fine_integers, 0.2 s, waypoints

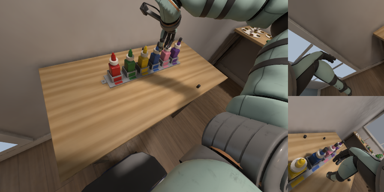R 505 -385 170, 1 1 -100, 27 -96 0, 33, tips 13 16 104, 18 61 106, 3 61 105. L 441 388 284, 0 0 -100, -95 -30 0, 81, tips 13 10 103, 18 -89 104, 3 -90 105. Base. Camera 216 -46 405, 38 -41 -83, -53 -83 17
50482,-38496,16971,-31048,-4350,-206,3286,1263,1590,10423,1817,6127,10551,347,6145,10545,44091,38827,28445,25299,-18610,30,8060,1269,1032,10331,1783,-8906,10425,347,-8956,10524,0,0,0

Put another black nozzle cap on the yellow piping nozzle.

46945,-41979,14890,-31161,-3547,-90,2674,1263,2089,10372,1767,5786,10501,347,5883,10494,44119,38769,28456,25308,-18612,20,8060,1269,1032,10331,1783,-8906,10425,347,-8956,10524,6,-15,1
